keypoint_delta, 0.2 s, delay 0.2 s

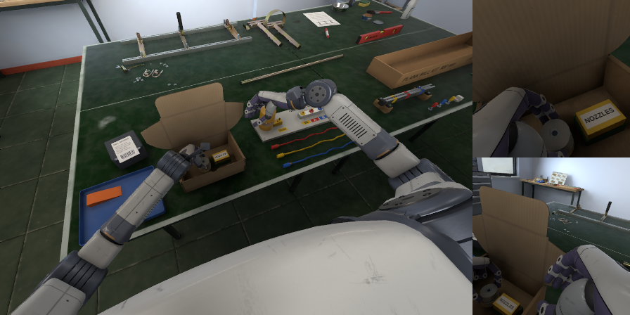R 55 449 474, -53 83 -17, -58 -20 79, 25, tips 15 26 124, 21 67 126, 4 67 125, -12 68 122, -27 70 109. L -133 620 413, 37 91 16, 41 -1 -91, 41, tips 15 -18 124, 24 -74 126, 6 -74 125, -10 -43 56, -22 -42 51. Base. Camera 1424, 0 82 57, 100 0 0

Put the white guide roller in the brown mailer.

R500500500503501496497499503t500499500i500500500m500500500r500500500l500500500 L500501500504500489495500511t500506500i500494500m500494500r500500504l500502504
